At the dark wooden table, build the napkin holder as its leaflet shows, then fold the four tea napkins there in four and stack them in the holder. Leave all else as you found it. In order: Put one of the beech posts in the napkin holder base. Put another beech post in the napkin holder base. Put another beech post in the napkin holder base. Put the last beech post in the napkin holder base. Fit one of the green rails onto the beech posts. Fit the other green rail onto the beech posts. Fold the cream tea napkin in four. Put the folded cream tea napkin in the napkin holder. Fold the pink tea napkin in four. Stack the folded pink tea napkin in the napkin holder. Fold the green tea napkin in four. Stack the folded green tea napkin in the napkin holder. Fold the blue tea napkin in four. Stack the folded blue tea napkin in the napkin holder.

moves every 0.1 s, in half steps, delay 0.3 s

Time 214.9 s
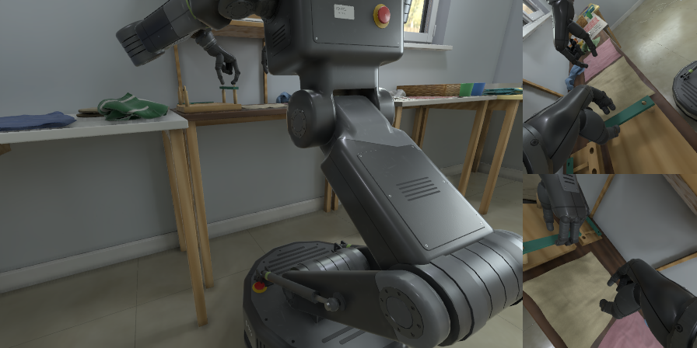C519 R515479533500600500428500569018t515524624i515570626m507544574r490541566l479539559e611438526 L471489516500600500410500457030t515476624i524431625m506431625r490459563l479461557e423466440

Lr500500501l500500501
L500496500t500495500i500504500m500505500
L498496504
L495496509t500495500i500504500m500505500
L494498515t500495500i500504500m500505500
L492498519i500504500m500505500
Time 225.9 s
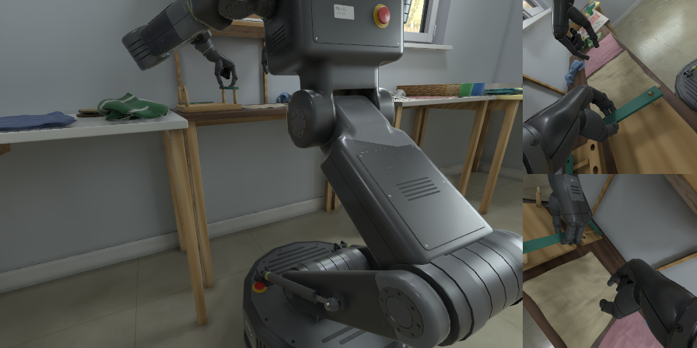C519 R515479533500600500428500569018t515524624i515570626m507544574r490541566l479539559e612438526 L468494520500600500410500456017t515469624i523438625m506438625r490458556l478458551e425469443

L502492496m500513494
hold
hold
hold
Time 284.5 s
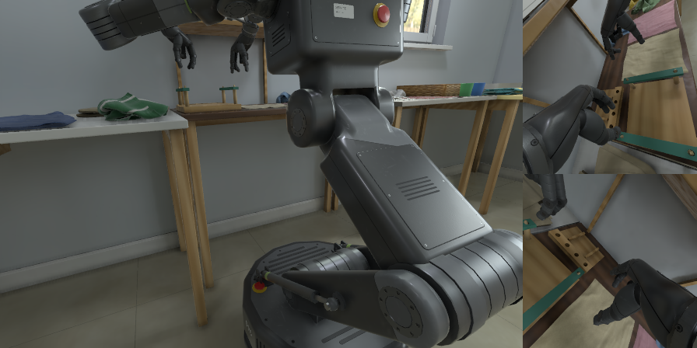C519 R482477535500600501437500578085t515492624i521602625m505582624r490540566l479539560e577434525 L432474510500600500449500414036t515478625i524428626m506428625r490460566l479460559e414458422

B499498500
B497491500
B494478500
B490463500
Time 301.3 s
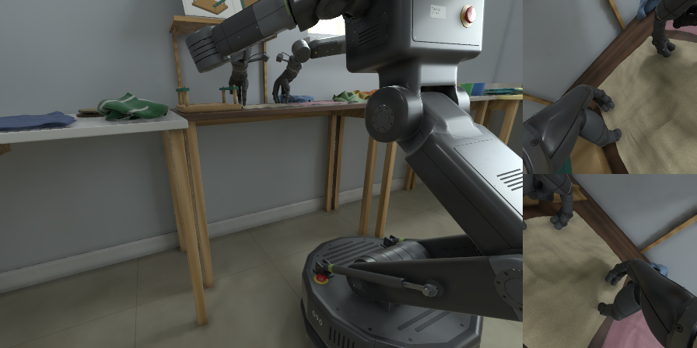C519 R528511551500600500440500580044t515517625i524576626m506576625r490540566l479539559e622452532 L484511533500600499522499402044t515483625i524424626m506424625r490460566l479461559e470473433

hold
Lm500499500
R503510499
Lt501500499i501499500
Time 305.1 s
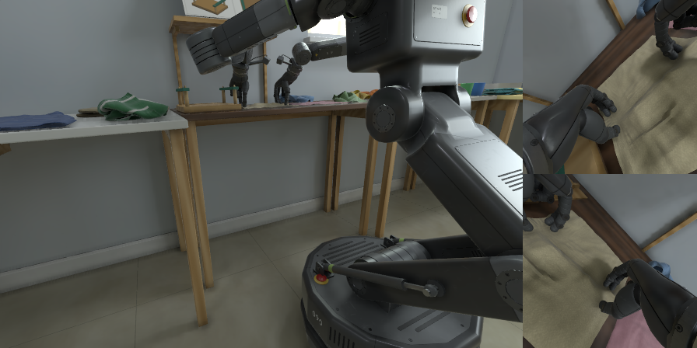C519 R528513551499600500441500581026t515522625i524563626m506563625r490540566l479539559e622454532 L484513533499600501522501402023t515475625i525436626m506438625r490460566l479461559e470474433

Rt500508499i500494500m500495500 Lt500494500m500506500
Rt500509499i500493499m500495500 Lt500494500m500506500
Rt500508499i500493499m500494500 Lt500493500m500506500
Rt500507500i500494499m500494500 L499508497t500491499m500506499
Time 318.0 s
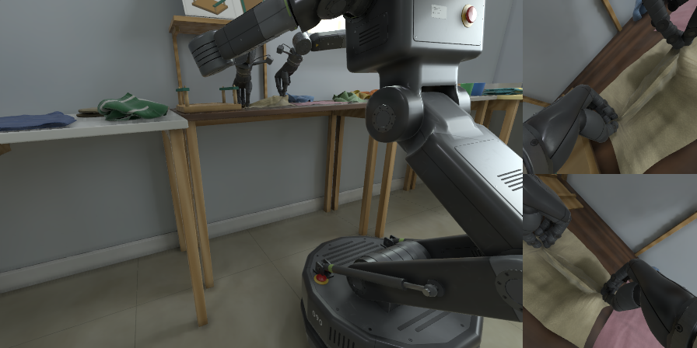C519 R528504551499600500441500581000t514539624i523543623m506550625r490543556l478542551e623448532 L488514534500600500522500402000t515467623i521453624m504453624r488453622l473451610e471475435

Lt502479493i497511495
hold
L502508496
hold
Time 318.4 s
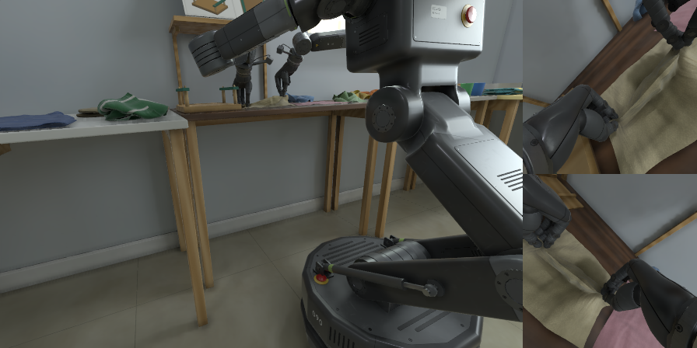C519 R528504551499600500441500581000t514539624i523543623m506550625r490543556l478542551e623449532 L488514534500600500522500402000t515467624i521453625m504454624r488453622l473451610e471475435

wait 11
L502500496
L502490496
L501478498
L501466498t504478492
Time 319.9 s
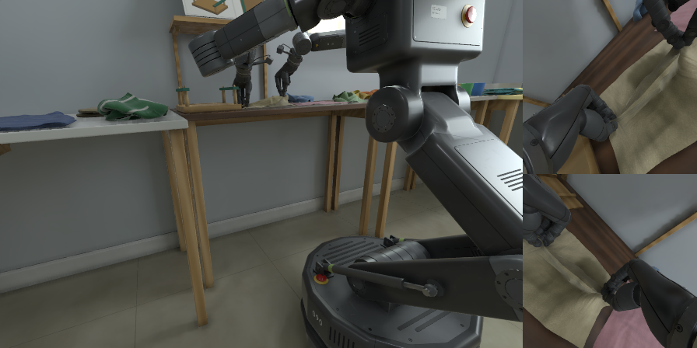C519 R528504551499600500441500581000t514539624i523543623m506550625r490543556l478542551e623448532 L488514534500600500522500402000t513467624i517452625m504454625r488453622l473451610e471475435

R503494499 L501456498
R503490499 L502452496
R503478499 L501446498
R503464499 L499446497
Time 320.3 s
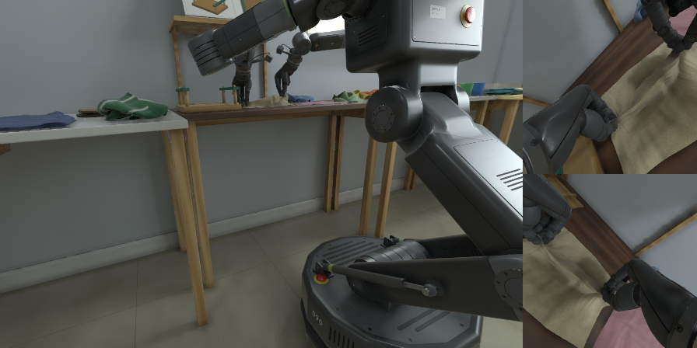C519 R528504551499600500441500581000t514539624i523543623m506550625r490543556l478542551e623448532 L487511534500600500522500402000t513467624i517452625m504453625r488453622l473451610e471474435

R503452499 L499444497
R503448499 L499446497
R503446499 L500444500
R503446499 L500444500
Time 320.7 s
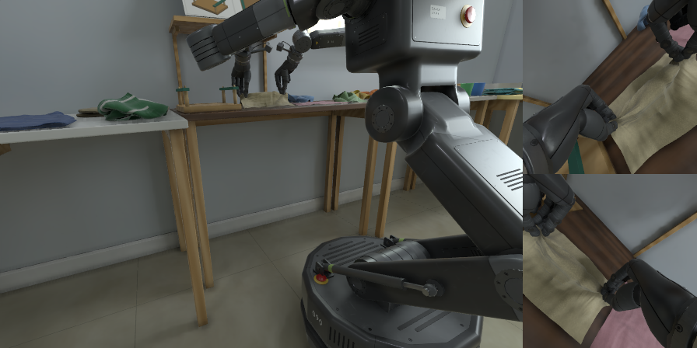C519 R528500551499600500441499581000t514539624i523543623m506550625r490543556l478542551e623447532 L487501533500600500522500402000t513467624i517452625m504453625r488453622l473451610e470471436

R503446499 L501444498
R501446498 L501446498
R501452498 L503452499
R504464497 L503460499e500478509
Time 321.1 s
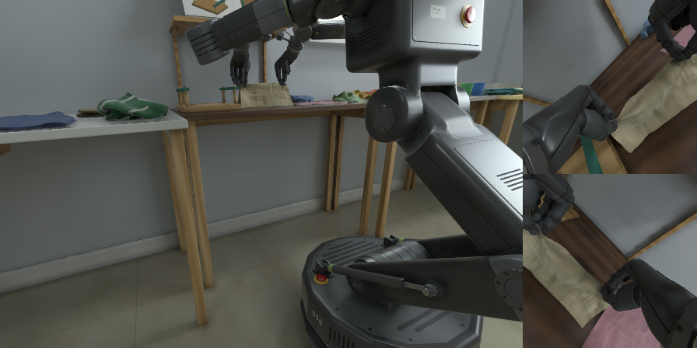C519 R528491551499600500441499581000t514539624i523543623m506550625r490543556l478542551e623442532 L486492533500600500522500402000t513467624i517452625m504453625r488453622l473451610e469467438

R503480499 L503476499
hold
R503498499 L501498498
hold
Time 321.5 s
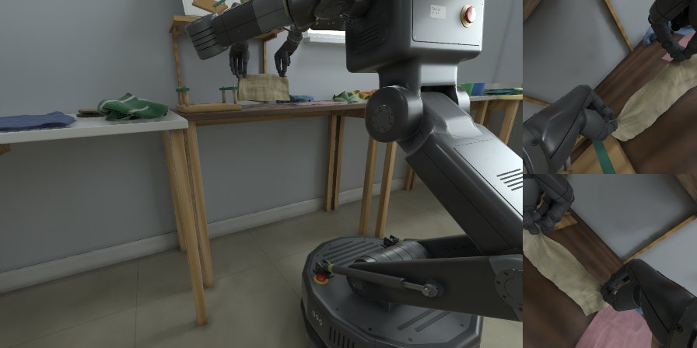C519 R528482551499600500441499581000t514539624i523543623m506550625r490543556l478542551e623437532 L486483533500600500521500402000t513467624i517452625m504453625r488453622l473451610e469463440

hold
hold
hold
hold
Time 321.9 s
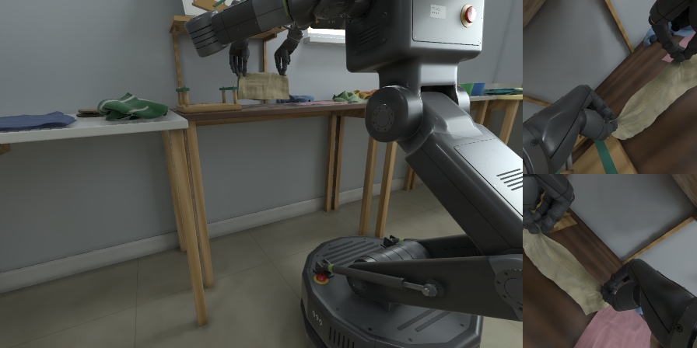C519 R528481551499600500441500581000t514539624i523543623m506550625r490543556l478542551e623437532 L486482533500600500521500402000t513467624i517452625m504453625r488453622l473451610e469462440

hold
hold
R501498507 L501496507
R499498515 L497496514
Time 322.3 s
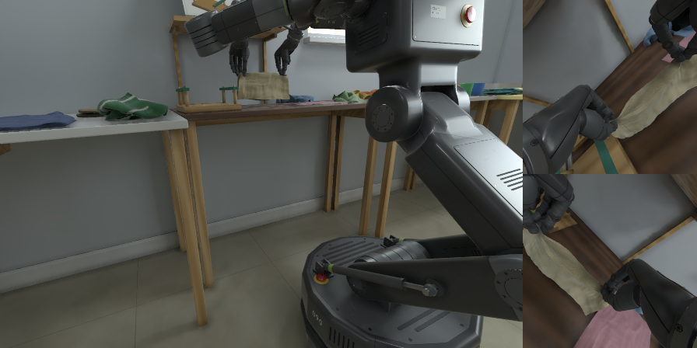C519 R528481551499600500441500581000t514539624i523543623m506550625r490543556l478542551e623437532 L486482533500600500522500402000t513467624i517452625m504453625r488453622l473451610e469462440

R495498527 L493496526
R493498535 L489498533
R492498539 L489498537
R492500539 L489498537
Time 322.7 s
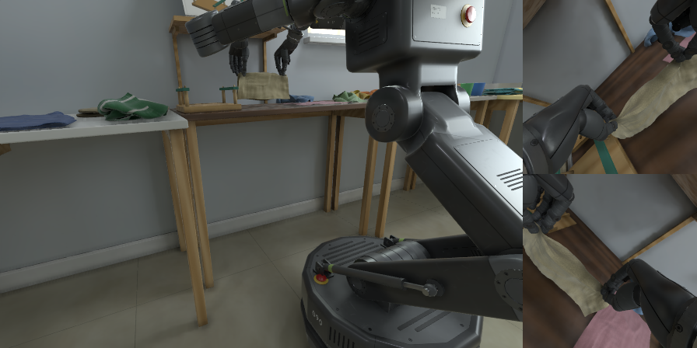C519 R528481552499600500441500581000t514539624i523543623m506550625r490543556l478542551e623437531 L486481534500600500522500402000t513467624i517452625m504453625r488453622l473451610e470462441

R493502537501498498500 L490500535502500501500
R494506536 L491504534
R497516526 L494516524
R500526513 L499528511
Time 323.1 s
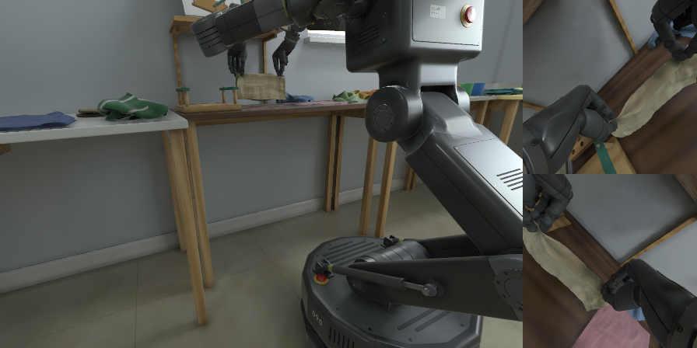C519 R526481559500600500441500581000t515539624i523543623m506550625r490543556l478542551e620438531 L483482541500600499521499402000t513467624i517452625m504453625r488453622l473451610e472461446

R506532497 L504534493
R511532483 L511530481
R517524473503500504500 L514520471504500500500
R519516465506500506500 L519514465508500502500
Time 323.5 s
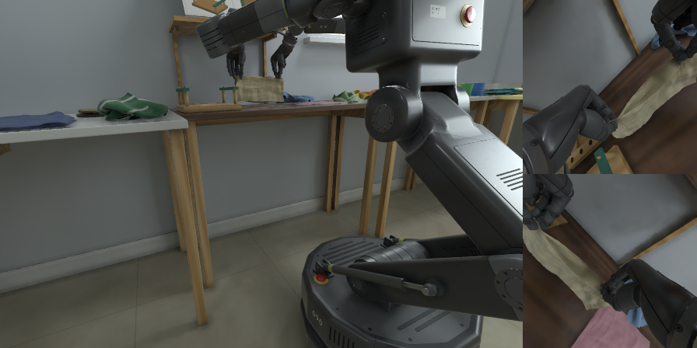C519 R524485565501600500440500580000t515539624i524544623m506550625r490543556l478542551e618440530 L482485546500600500521500402000t513467624i517452625m504453625r488453622l473451610e474462449

R519508460508500507500 L518506459508500502500
R520504459507500504500 L519502460508500502500
R521502461507500504500 L519502460506500501500e484506459
R519504460506500506500 L519504460508500502500e484504459
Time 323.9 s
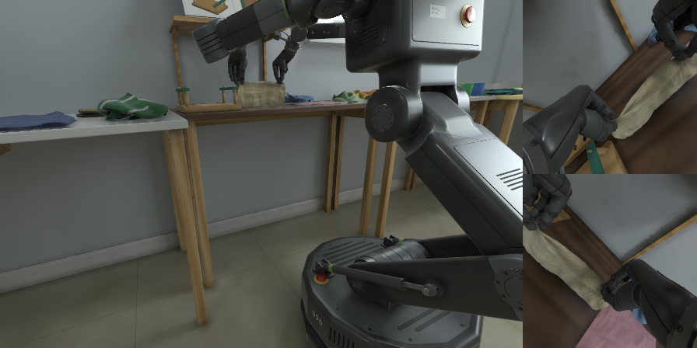C519 R527490561499600502440498580000t515539624i524544623m506550625r490543556l478542551e622442532 L484490542500600502522502402000t513467624i517452625m504453625r488453622l473451610e472466444

R521506461508500507500 L519508460510500503500
R519510460508500507500 L519510460512500502500
R521510461510500507500 L519510460512500502500
R519514460511500508500 L517512461514500503500
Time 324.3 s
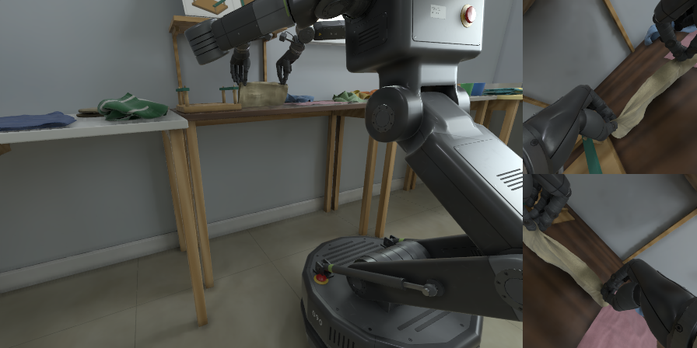C519 R530491553495600507440492580000t515539624i524544623m506550625r490543556l478542551e627442533 L487491535498600508522508403000t513467624i517452625m504453625r488453622l473451610e469467436

R520516463513500509500 L518516462514500503500
R519520465513500509500 L517518464515500501500
R518522467513500509500 L516522466515500501500
R518524467513500509500 L515524467516500504500
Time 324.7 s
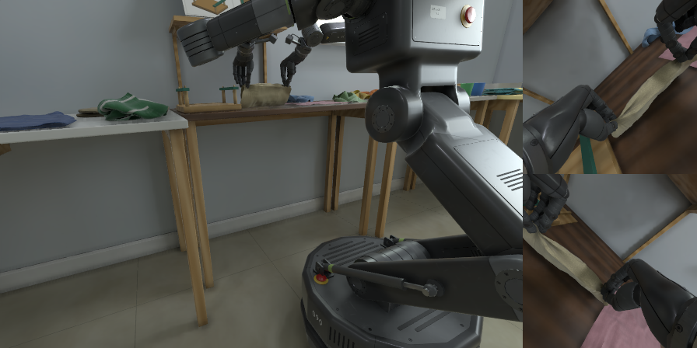C519 R533493546490599513441484579000t515539624i524544623m506550625r490543556l478542551e631443534 L490493528496599516522516404000t513467624i517452625m504453625r488453622l473451610e466470426

R517528468513500509500 L515528467516500504500
R516530470513500509500 L515528469518500505500
R514530471515500510500 L514530471519500503500
R515530472515500510500 L514530471519500503500
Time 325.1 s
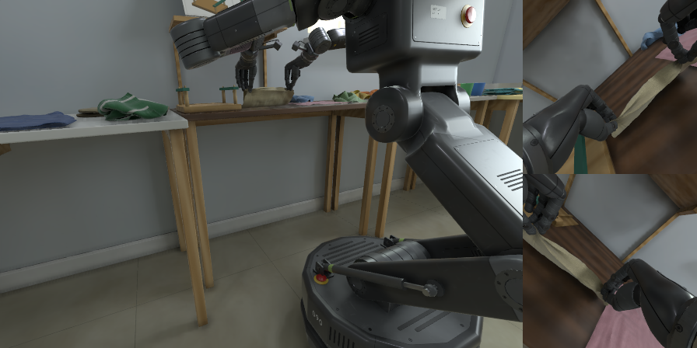C519 R536497540484596522442473577000t515539624i524544623m506550625r490543556l478542551e634447535 L493497522494596526521527406000t513467624i517452625m504453625r488453622l473451610e465472417

R515530469515500510500e490508497 L514530471516500504500
R514528466513500509500e462442495 L515526469514502503500
R514524466511500508500e429386484 L515524467514502503500
R517522468510500507500e411372472 L514524466512500502500
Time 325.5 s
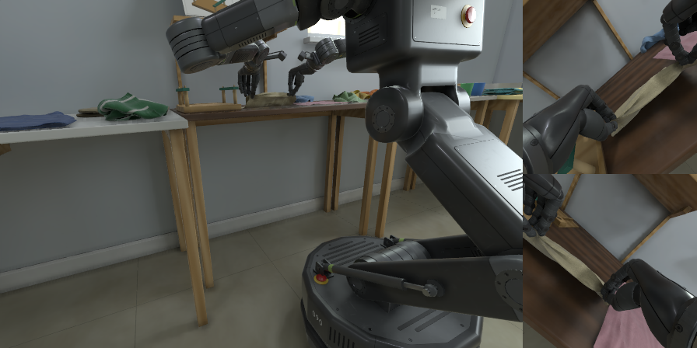C519 R538503535478593531445462574000t515539624i524544623m506550625r490543556l478542551e634453535 L495503517492592537521538410000t513467624i517452625m504453625r488453622l473451610e466475407

R516516475508500507500e419404465 L513518473510500503500
R515514481507502504500e438440471 L513512480508500502500
R509504491504502502500e465468481
Re484488491 L506502494
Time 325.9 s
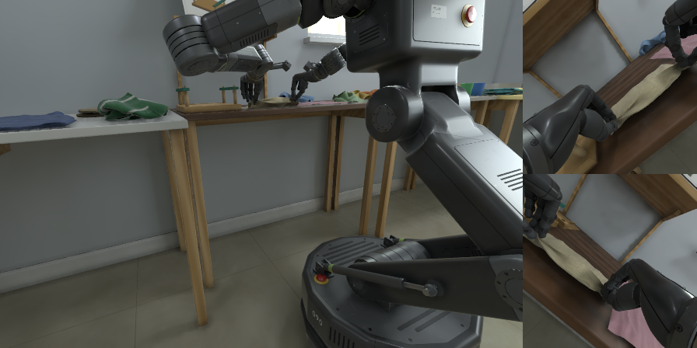C519 R540508529472588538447453570000t515539624i524544623m506550625r490543556l478542551e624438532 L497508511490588546519547414000t513467624i517452625m504453625r488453622l473451610e467476399

hold
hold
hold
hold
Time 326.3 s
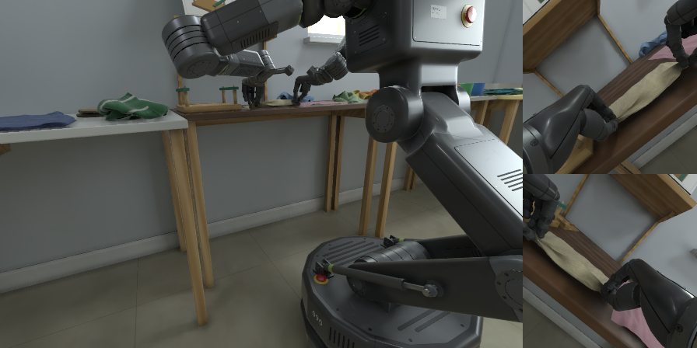C519 R542510527470586541448450569000t515539624i524544623m506550625r490543556l478542551e616430528 L499510509490586549519550416000t513467624i517452625m504453625r488453622l473451610e468477396

Rt502515494i498498499m500494496r500499501l501499501 Lt503484495i502508497m500501499r500496500l499496500
Rt501501498i500510502m500505499r500498506l501498505 Lt502495498i503495500m500491500r500493499l498487501
Rt500491500i501518502m500513500r500499506 Lt502503500i502489500m500485500r500481502l499481501
Rt500488501i500518502m500514501r500499504 Lt501506501i502483502m500486500r500486500l500487500
Ri500514501m500511501r500500502l500500502 Li501485500m500489500l502494499
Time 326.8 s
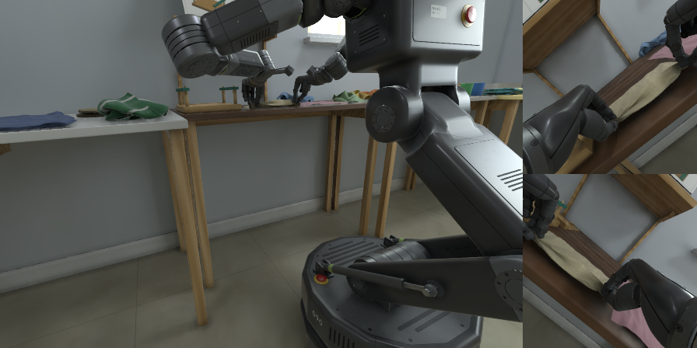C519 R542510527471587541448450570000t515540624i524545624m506551625r490543557l478541552e615430528 L499510509490587549519550416000t514466624i519452625m504452625r488451622l472449610e468477396

Ri500505500m500504500r500500502 Li501493500m500495500r500498499
Rt500499500r500500502l500500502 Lt500501500
Rm500499500r500500502 Li500501500
Rl500500502
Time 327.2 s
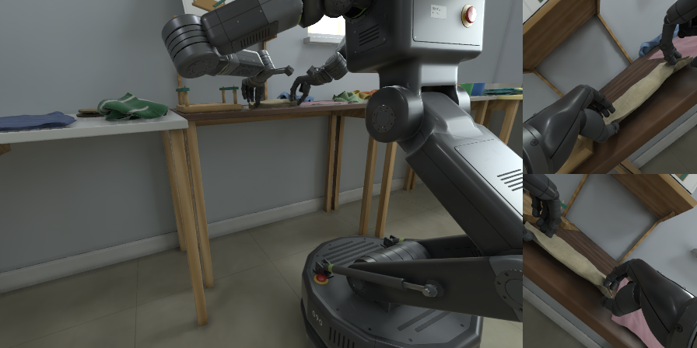C519 R542510527471587541448450570021t515529624i524565626m506565625r490541562l478540557e615430528 L498510509489587549519550416021t515471624i521435625m504436625r488436622l472433610e468477396

Rr500499501
Rr500499501
Rr500499501l501499501
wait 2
R505490491t500495500i500505500m500505500 L506490494t500505500i500494500m500495500r500494500l500494500
R509482487t500489500i500511500m500511500e511502504 L509480487t500511500i500489500m500489500r500489500l500489500
R516468484497500501500t500488500i500512500m500512500e532502513 L512468482497502501500t500512500i500488500m500489500r500488500l500488500
R522458489494500499500e547502514 L515462481495504502500
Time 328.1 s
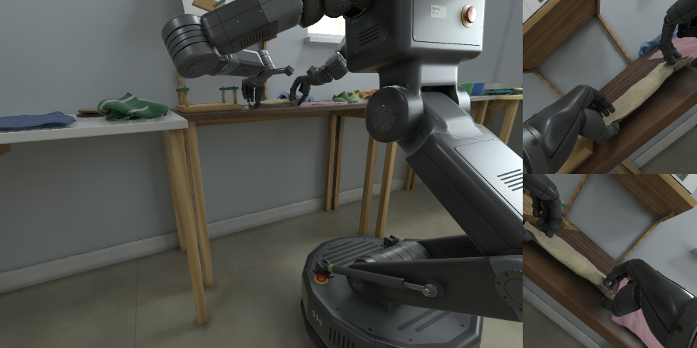C519 R542510527471587541448450570021t515529624i524565625m506565625r490540566l479539560e615430528 L499510509490587549519550416021t515471624i521435625m504435625r488435622l473433610e468477396

R526454503488500493500e564490517 L513464489490512501500m500497500
R529452518483500489500e570468509 L509466496484520500500
R531456526481500485500e572460505 L506472501480524498500
R532454529481498485500e568446496 L509466505480526498500
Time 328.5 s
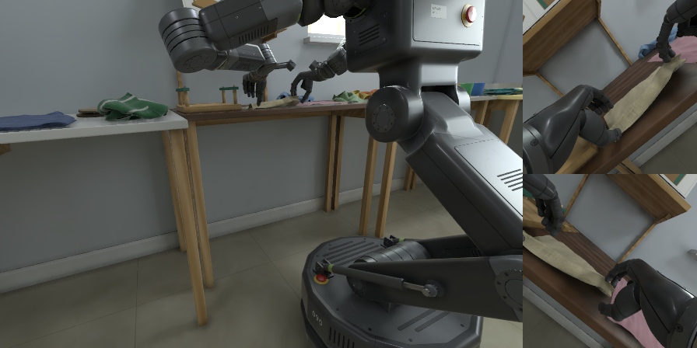C519 R544506525471587539448451570045t515517624i524577625m506577625r490540566l479539560e620430529 L500506506490587548518549415045t515483624i521423625m504423625r488423622l473421610e467474395

R532458529481500485500 L510470503479526500500
R531454531482500488500 L509466505479526500500
R532454529480500487500 L510468503479526500500
R530456528480500487500 L511468506480526498500
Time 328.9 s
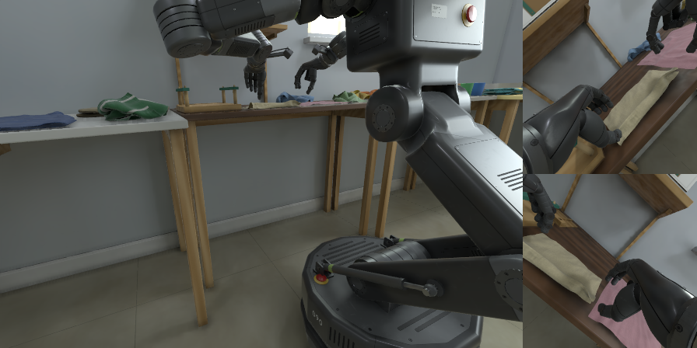C519 R550498528479593529444464575047t515516624i524578625m506578625r490540566l479539560e634423531 L502501505496592539505539408047t515484624i521422625m504422625r488422622l473420610e464467396

R526462523483500489500 L509474505484522500500
R520472518489500492500 L508480502487516500500
hold
R505492503
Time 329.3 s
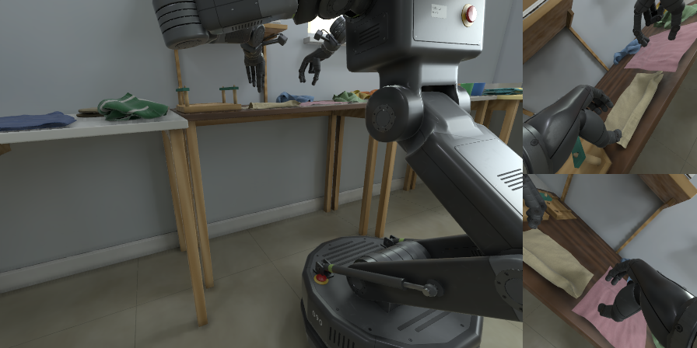C519 R555490534487598516442479579047t515516624i524578625m506578625r490540566l479539560e645414528 L503495506502596526489526404047t515484624i521422625m504422625r488422622l473420610e463463401

L503498499500500500500
R503498499500500500500
hold
L504498502500504500500
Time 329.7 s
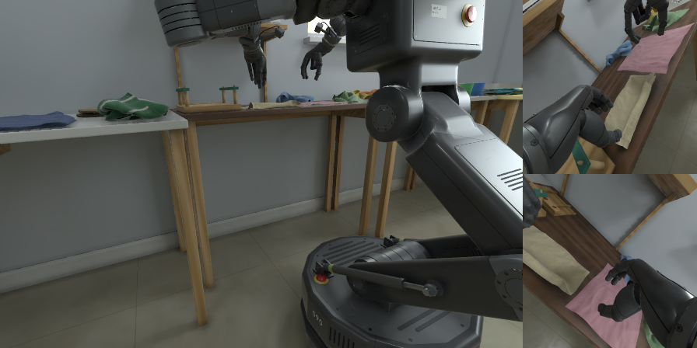C519 R558486536491599511441486579047t515516624i524578625m506578625r490540566l479539560e649411527 L504493506504598520482521404047t515484624i521422625m504422625r488422622l473420610e463462404

L506500506499510502500
L508502511496518503500
L510504519493526505500
L513506523493530505500
L514506524493532505500
